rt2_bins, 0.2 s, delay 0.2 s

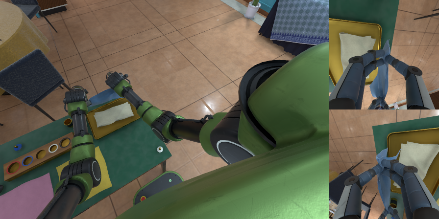R 755 -89 147, 28 0 -96, -96 1 -28, 0, tips 0 -12 142, 12 2 143, -12 0 144. L 757 103 147, 28 0 -96, 96 -1 28, 0, tips 0 10 143, 12 -7 145, -12 -5 145. Base. Head -32 60. Camera 92 -35 902, 42 -27 -87, -53 -85 0

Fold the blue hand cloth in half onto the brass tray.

0 137 128 128 127 123 128 255 128 128 128 128 128 128 128 128 128 137 128 127 127 123 128 255 128 128 128 128 128 128 128 128 128 128 128 128 128 128
